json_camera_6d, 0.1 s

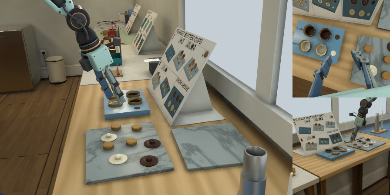R -110 -8 982, 32 79 52, 60 26 -76, 69. Camera 436, -5 -93 -36
{"arm": {"position": [-0.110, -0.008, 0.982], "rotation": [0.735, -0.554, 0.391, 0.599, 0.259, -0.758], "gripper": 0.069}}

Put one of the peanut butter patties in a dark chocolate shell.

{"arm": {"position": [-0.104, 0.013, 0.946], "rotation": [0.777, -0.523, 0.350, 0.542, 0.273, -0.795], "gripper": 0.069}}
